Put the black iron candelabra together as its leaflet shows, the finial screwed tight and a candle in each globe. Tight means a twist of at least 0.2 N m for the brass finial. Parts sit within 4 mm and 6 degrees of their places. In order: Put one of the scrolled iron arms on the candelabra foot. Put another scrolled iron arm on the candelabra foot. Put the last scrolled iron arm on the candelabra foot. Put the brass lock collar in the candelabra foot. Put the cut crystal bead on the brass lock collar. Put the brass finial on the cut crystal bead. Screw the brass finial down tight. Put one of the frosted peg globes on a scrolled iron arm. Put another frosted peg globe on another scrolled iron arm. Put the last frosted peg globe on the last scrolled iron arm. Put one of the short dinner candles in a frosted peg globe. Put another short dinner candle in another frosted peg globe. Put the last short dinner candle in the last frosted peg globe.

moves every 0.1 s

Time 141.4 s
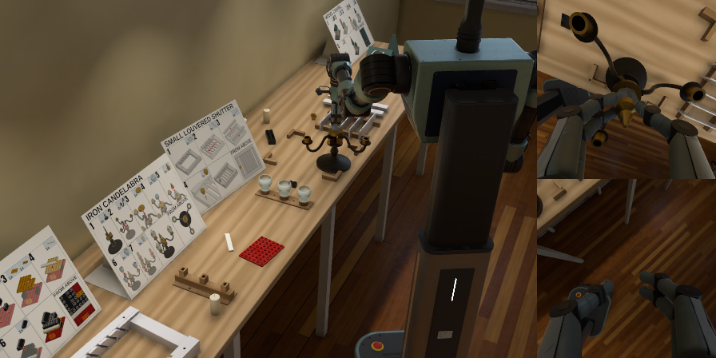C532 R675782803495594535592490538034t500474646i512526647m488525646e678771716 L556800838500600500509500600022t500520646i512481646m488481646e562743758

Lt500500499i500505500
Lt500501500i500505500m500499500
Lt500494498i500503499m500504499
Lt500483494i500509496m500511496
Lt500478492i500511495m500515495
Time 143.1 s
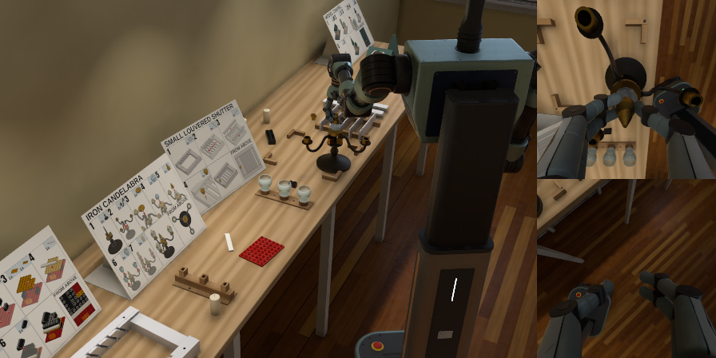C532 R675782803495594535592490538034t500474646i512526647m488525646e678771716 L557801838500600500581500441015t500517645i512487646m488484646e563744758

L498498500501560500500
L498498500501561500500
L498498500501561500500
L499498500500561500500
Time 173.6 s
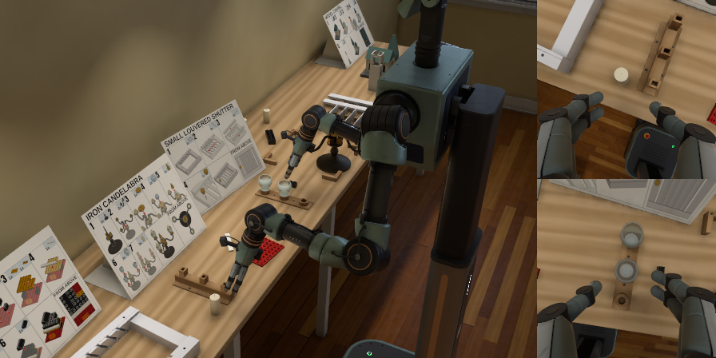C532 R510819774468594511527498596067t500457646i512542647m488542646e600770730 L466820626466594502516504599063t500541645i512461647m488461646e552760580

R486528504498502501500
R491518503499502501500
R495510502
R498504501
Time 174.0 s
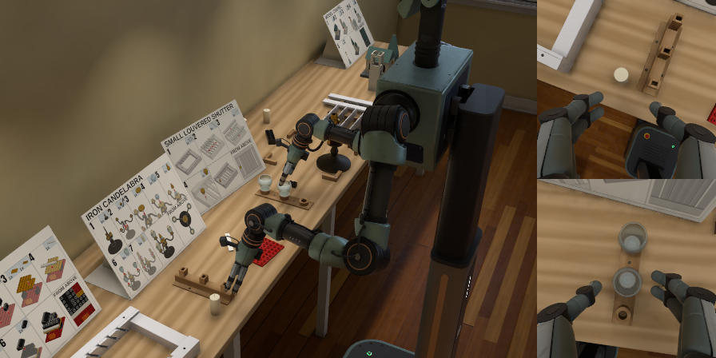C532 R506826775468594510529500596067t500457646i512542647m488542646e596768733 L466820626466594502516504599063t500541645i512461647m488461646e552760580

R501501500
hold
hold
R501508500
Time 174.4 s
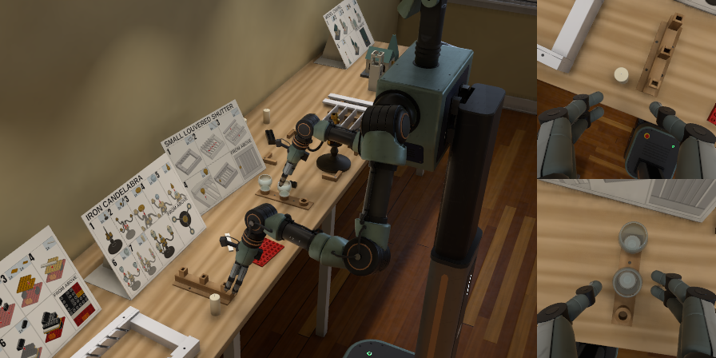C532 R506826775468594510529500596067t500457646i512542647m488542646e596768733 L466820626466594502516504599063t500541645i512461647m488461646e552760580

R501517500500500501500
R502522500
R502519500
R502514500
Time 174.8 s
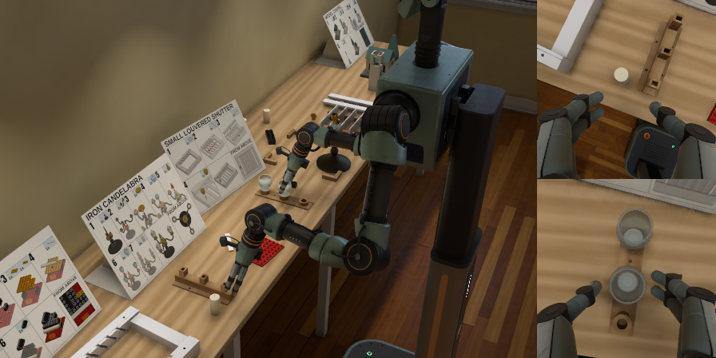C532 R506834775467594510529500596067t500457646i512542647m488542646e596768733 L466820626466594502516504599063t500541645i512461647m488461646e552760580

R501509500
R501504500
R501501500
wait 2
Rt500505500i500495500m500495500
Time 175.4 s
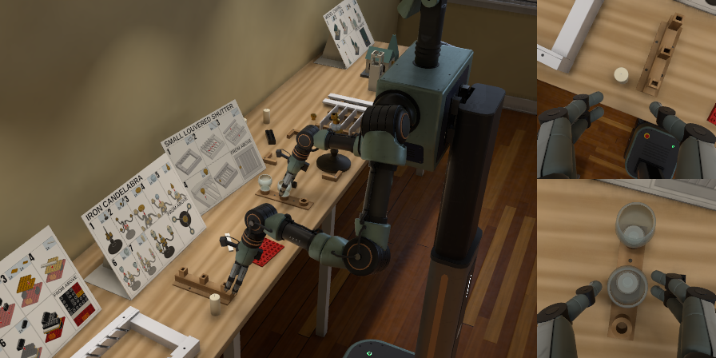C532 R506836775467594510529500596067t500457646i512542647m488542646e596768734 L466820626466594502516504599063t500541645i512461647m488461646e552760580

hold
Rt500505500i500495500m500495500
Rt500505500i500495500m500495500
Rt500505500i500495500m500495500
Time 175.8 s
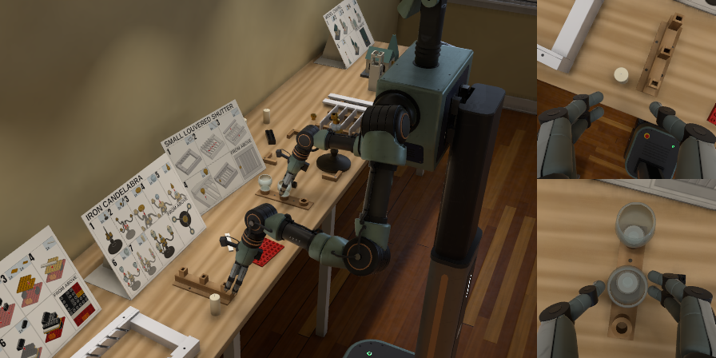C532 R506836775467594510529500596057t500462646i512536647m488537646e596768734 L466820626466594502516504599063t500541645i512461647m488461646e552760580

Rt500505500i500495500m500495500
Rt500505500i500495500m500495500
Rt500505500i500495500m500495500
Rt500500499i500500499m500495500
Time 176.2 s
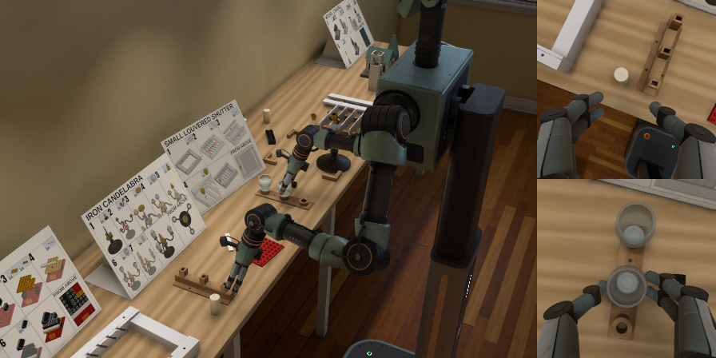C532 R506836775467594510529500596048t500467646i512533647m488531647e596768734 L466820626466594502516504599063t500541645i512461647m488461646e552760580

Rt500499500m500495500
Rt500505499i500496499m500498500
Rt500512498i500492499m500496499
Rt500516497i500490499m500493498
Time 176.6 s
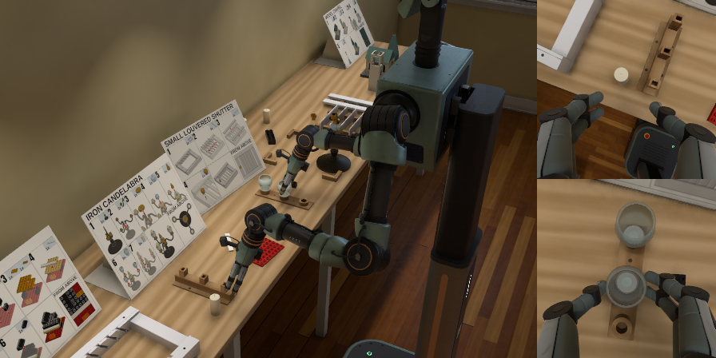C532 R506837775467594510529500596046t500467646i512532646m488530647e596768734 L466820626466594502516504599063t500541645i512461647m488461646e552760580

Rt500514497m500492498
R501495500i500488498m500491498
R501488500
R501479501
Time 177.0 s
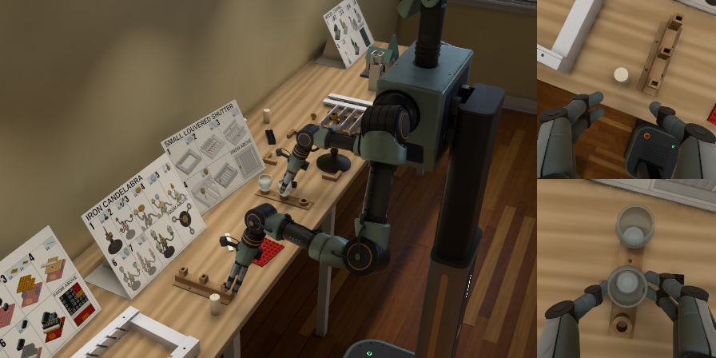C532 R506835775467594510529500596045t500469645i512533647m488530647e596768733 L466820626466594502516504599063t500541645i512461647m488461646e552760580

R502469501500501500500
R508463507500504500500
R518461516500507500500
R526464525500510500500
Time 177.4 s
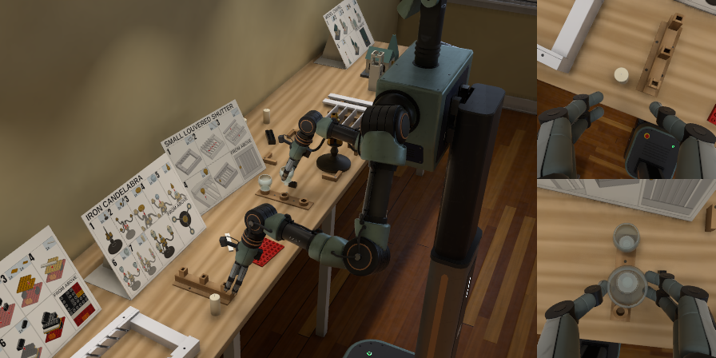C532 R509821778467594512534500594045t500469645i512532647m488530647e599769734 L466820626466594502516504599063t500541645i512461647m488461646e552760580

R529465529499512500500
R530466530499514500500
R529467530500513500500
R530466530500513500500
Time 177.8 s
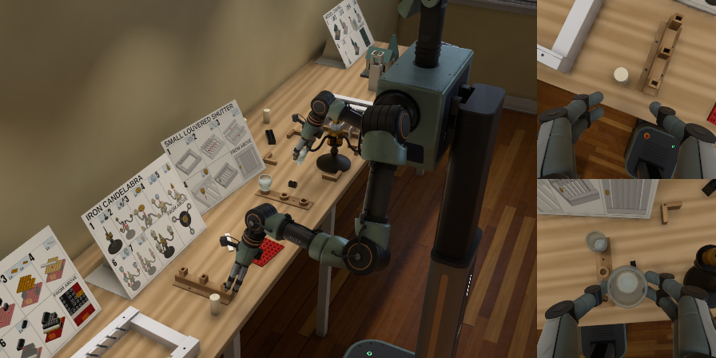C532 R521807790470594517551500586045t500469645i512532647m488530647e608769745 L466820626466594502516504599063t500541645i512461647m488461646e552760580

R530467528500513500500
R530467529500513500500
R530466530501513501500
R526470526501512501500
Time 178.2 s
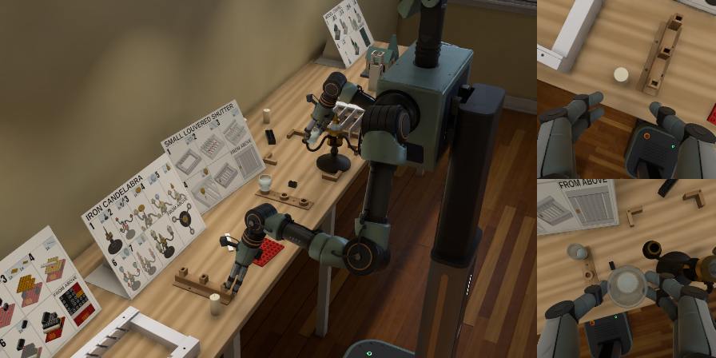C532 R533794802473593523566500575045t500469645i512532647m488530647e619765760 L466820626466594502516504599063t500541645i512461647m488461646e552760580

R521476520501509501500
R516483514500506500500
R511488509500504500500
R506493505500503500500
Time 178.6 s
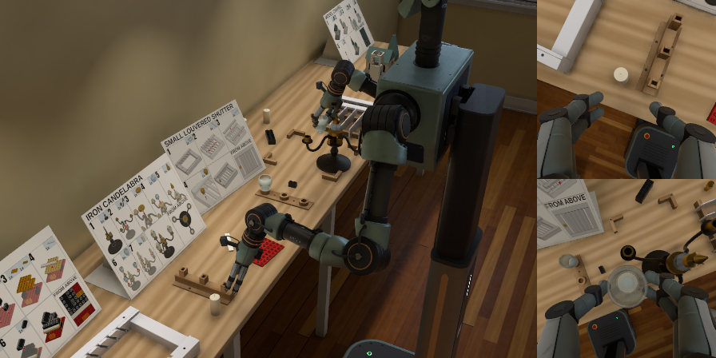C532 R539787809474593526573501569045t500469645i512532647m488530647e626759770 L466820627466594502516504599063t500541645i512461647m488461646e552760580

R503497502
hold
hold
hold
R493504507
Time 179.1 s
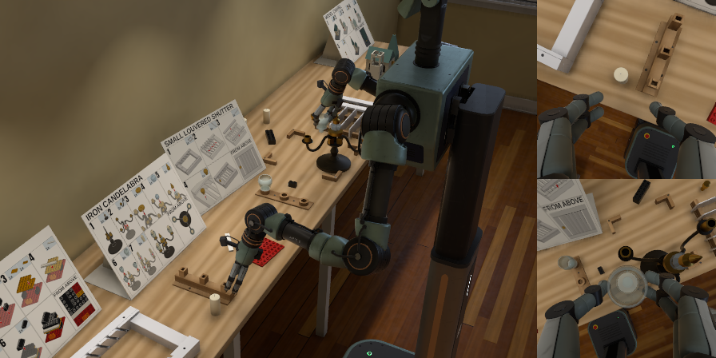C532 R540786810475593527574501567045t500469645i512532647m488530647e626758771 L466820627466594502516504599063t500541645i512461647m488461646e552760580

R484510516
R476515523499499499500
R474516525498499498500
R479515520
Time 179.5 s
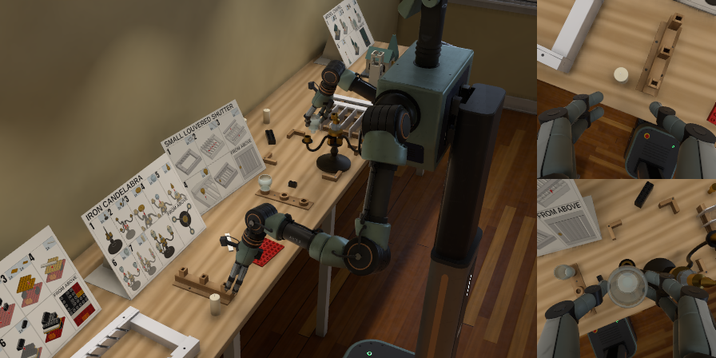C532 R532791818476594525573501568045t500469645i512532647m488530647e614759770 L466820627466594502516504599063t500541645i512461647m488461646e552760581

R488513513
R496509506
R500506501
hold
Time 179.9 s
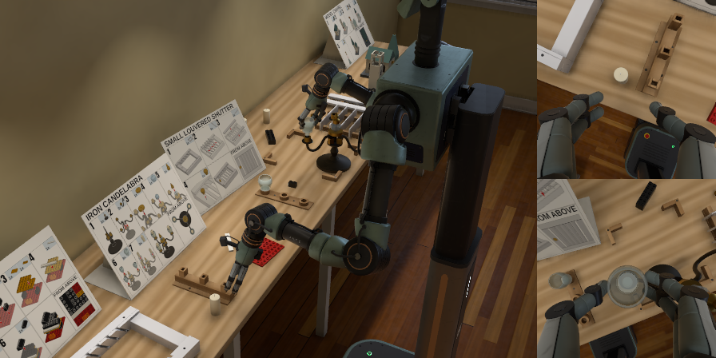C532 R528796822476594524573501568045t500469645i512532647m488530647e609759769 L466820627466594502516504599063t500541645i512461647m488461646e552760580

hold
hold
R501501500
R501502500
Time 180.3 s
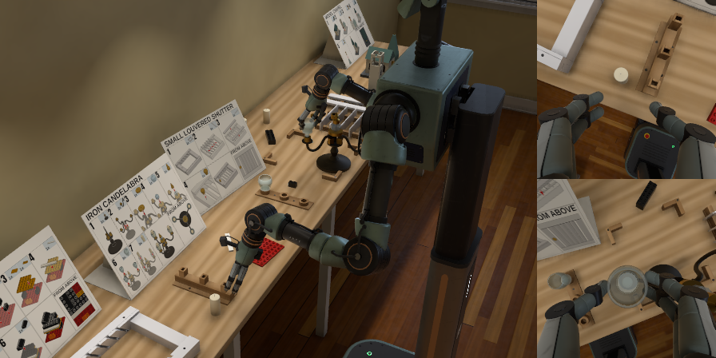C532 R528797822476594525573501568045t500469645i512532647m488530647e609759769 L466820627466594502516504599063t500541645i512461647m488461646e552760580

R502504499
R501506499
R501507499
R501507500
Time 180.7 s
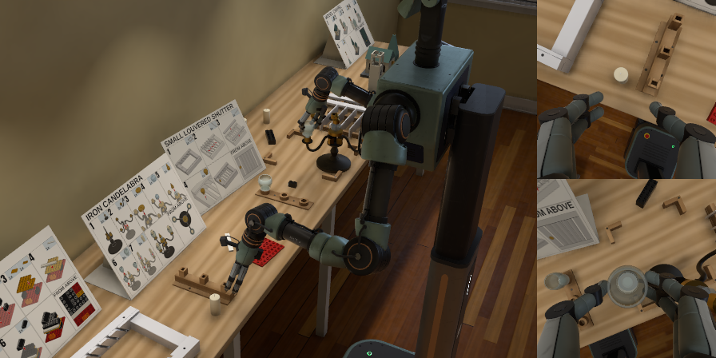C532 R528800822476594525573501568045t500469645i512532647m488530647e610760768 L466820627466594502516504599063t500541645i512461647m488461646e552760580

R501506500
R501505499
R501503499
hold
